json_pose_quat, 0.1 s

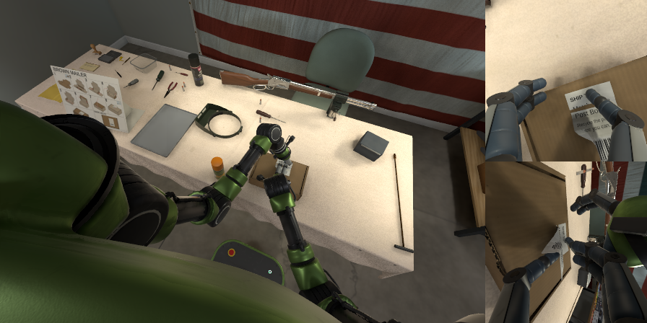R 517 28 867, 87 3 -50, 50 4 87, 19, tips 0 -19 145, 12 17 146, -12 17 147. L 608 56 839, 39 0 -92, -38 -91 -16, 59, tips 0 39 145, 12 -38 146, -12 -37 146. Base. Head 24 60. Camera 91 27 1627, 46 20 -87, 41 -91 0
{"right": {"position": [0.517, 0.028, 0.867], "rotation": [0.350, 0.594, 0.629, 0.358], "gripper": 0.019, "thumb": [0.000, -0.019, 0.145], "index": [0.012, 0.017, 0.146], "middle": [-0.012, 0.017, 0.147]}, "left": {"position": [0.608, 0.056, 0.839], "rotation": [0.040, -0.959, 0.204, -0.193], "gripper": 0.059, "thumb": [0.000, 0.039, 0.145], "index": [0.012, -0.038, 0.146], "middle": [-0.012, -0.037, 0.146]}, "base": [0.000, 0.000, 0.000], "head": [0.420, 1.048]}

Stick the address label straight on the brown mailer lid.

{"right": {"position": [0.515, 0.028, 0.871], "middle": [-0.012, 0.017, 0.146]}, "left": {"position": [0.608, 0.058, 0.830], "rotation": [0.053, -0.959, 0.205, -0.191], "gripper": 0.064, "thumb": [0.000, 0.043, 0.147], "index": [0.012, -0.037, 0.146]}, "head": [0.417, 1.048]}
